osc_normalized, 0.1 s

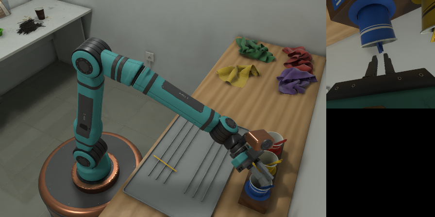R 805 350 142, 94 4 -34, -4 100 0, 19. Camera 1030 -277 977, -59 46 -67, 61 79 0

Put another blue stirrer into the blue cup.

[-0.051, -0.011, 0.023, 0.000, 0.000, 0.000, 0.62]
